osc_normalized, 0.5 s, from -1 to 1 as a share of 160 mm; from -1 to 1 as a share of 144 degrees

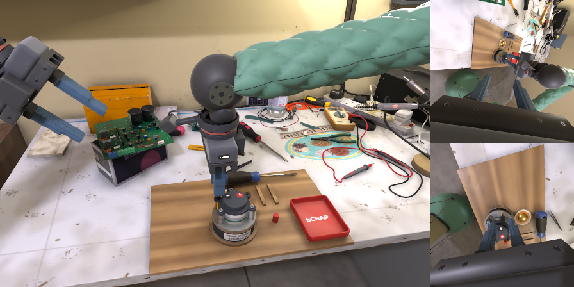R 702 -161 881, 0 0 -100, 93 -37 0, 26. L 774 32 1042, -26 -66 -71, -25 -66 71, 50. Camera 342 65 1261, 71 -43 -56, -52 -86 1

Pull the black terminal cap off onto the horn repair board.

[0.005, 0.004, -0.056, 0.000, 0.000, 0.000, 0.53, -0.001, 0.003, 0.001, 0.000, 0.000, 0.000, 0.09]
